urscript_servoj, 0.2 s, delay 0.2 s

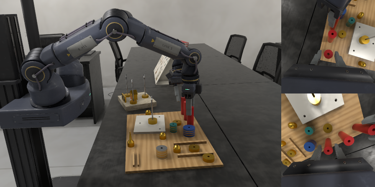R joints -3 66 0 53 -22 64 34, 644 -169 82, 0 0 -100, 34 94 0, 44. L joints -20 71 -16 56 25 51 99, 638 -36 86, 8 -43 -90, -98 -18 0, 44. Torso joints 505. Base. Camera 481 -1149 483, -4 95 -31, 100 2 -6
servoj([-0.0566, 1.1440, -0.0020, 0.9258, -0.3909, 1.1196, 0.5848]) # right
rq_move(154) # right
servoj([-0.3499, 1.2346, -0.2827, 0.9710, 0.4375, 0.8912, 1.7358]) # left
rq_move(153) # left
set_torso([0.505])
set_base([0.000, 0.000, 0.0000])

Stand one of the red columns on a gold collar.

servoj([-0.0561, 1.1477, -0.0020, 0.9215, -0.3905, 1.1210, 0.5840]) # right
rq_move(170) # right
servoj([-0.3502, 1.2364, -0.2826, 0.9707, 0.4381, 0.8893, 1.7360]) # left
rq_move(169) # left
set_base([0.000, 0.000, -0.0004])
